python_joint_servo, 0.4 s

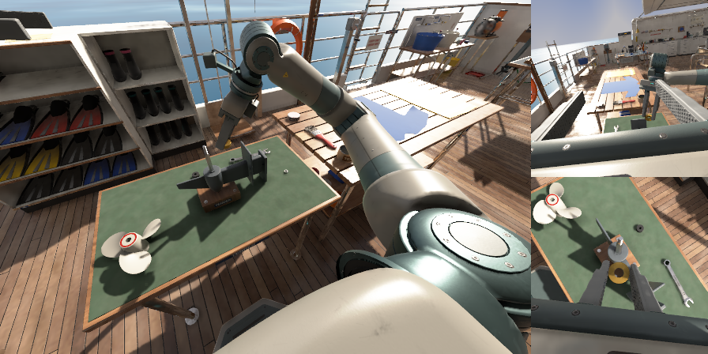R joints 75 41 -47 122 -95 100 26, 569 -148 284, 30 34 -89, 75 -66 0, 37. L joints 81 34 -38 74 134 -74 136, 681 118 551, -2 -100 -7, -100 2 2, 128. Torso joints 634. Base. Camera 126 -39 598, 59 -34 -73, -50 -87 0
right.servo_j([1.317, 0.715, -0.822, 2.129, -1.659, 1.745, 0.450])
right.gripper.move(0.037)
left.servo_j([1.419, 0.601, -0.660, 1.296, 2.343, -1.296, 2.379])
left.gripper.move(0.128)
torso.move(0.634)
base.move(0.000, 0.000, 0.000)

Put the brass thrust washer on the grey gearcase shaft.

right.servo_j([1.388, 0.601, -0.916, 1.981, -1.712, 1.700, 0.417])
right.gripper.move(0.028)
left.servo_j([1.416, 0.602, -0.660, 1.300, 2.343, -1.295, 2.379])
torso.move(0.635)
base.move(0.000, 0.000, -0.001)
